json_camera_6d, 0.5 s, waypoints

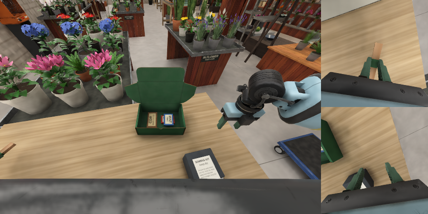R 284 78 449, 1 64 76, 100 0 -1, 61. L -675 198 437, -6 76 65, -94 -26 21, 20. Base. Head 0 50. Camera 548, 0 -64 -77
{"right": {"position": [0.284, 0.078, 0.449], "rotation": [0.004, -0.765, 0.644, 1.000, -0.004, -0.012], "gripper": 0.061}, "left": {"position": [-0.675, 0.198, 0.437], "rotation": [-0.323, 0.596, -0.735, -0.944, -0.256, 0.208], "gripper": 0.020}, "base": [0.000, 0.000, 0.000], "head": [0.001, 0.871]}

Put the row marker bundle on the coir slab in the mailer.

{"right": {"position": [0.284, 0.078, 0.449], "rotation": [0.004, -0.765, 0.644, 1.000, -0.004, -0.012], "gripper": 0.061}, "left": {"position": [-0.562, 0.165, 0.455], "rotation": [-0.735, 0.384, -0.558, -0.663, -0.578, 0.475], "gripper": 0.001}, "base": [0.000, 0.000, 0.000], "head": [0.001, 0.871]}
